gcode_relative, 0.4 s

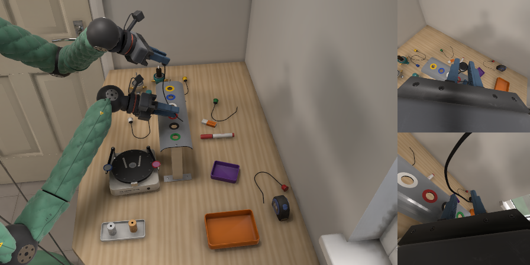R 694 277 243, 95 4 -31, 30 -45 84, 33. L 668 328 423, 74 33 -58, 41 -91 0, 20. Base. Camera 742 -652 1078, 3 71 -71, 100 -3 1

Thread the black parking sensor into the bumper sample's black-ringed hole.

T1 G91 G1 X1.4 Y-0.6 Z-0.1 A0.0 B0.0 C0.0 S0.0
T2 G91 G1 X-0.3 Y-0.1 Z0.2 A0.0 B0.0 C0.0 S0.0
